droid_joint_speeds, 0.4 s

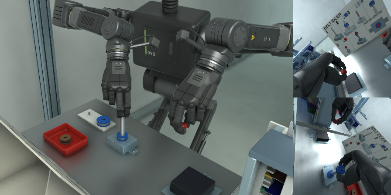R joints 116 6 -91 79 -100 63 -135, 558 126 122, 3 2 -100, 83 56 4, 26, tips 14 25 124, 24 66 125, 6 65 125, -10 43 56, -22 42 51. L joints -46 129 69 78 100 -66 15, 614 329 183, 0 0 -100, -98 19 0, 9, tips 14 -34 124, 24 -59 125, 6 -59 125, -10 -43 56, -22 -42 51. Torso joints 192. Camera 1181 540 588, -76 -42 -49, -50 86 5

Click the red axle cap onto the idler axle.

[0.00, 0.00, 0.00, 0.00, 0.00, 0.00, 0.00, 0.62, 0.002, -0.009, 0.000, 0.000, 0.013, 0.000, 0.000, 0.013, 0.000, 0.001, -0.002, 0.016, 0.001, -0.005, 0.012, 0.00, 0.00, 0.00, 0.00, 0.00, 0.00, 0.00, 1.00, 0.000, 0.000, 0.000, 0.000, 0.000, 0.000, 0.000, 0.000, 0.000, 0.000, 0.000, 0.000, 0.000, 0.000, 0.000, 0.000]
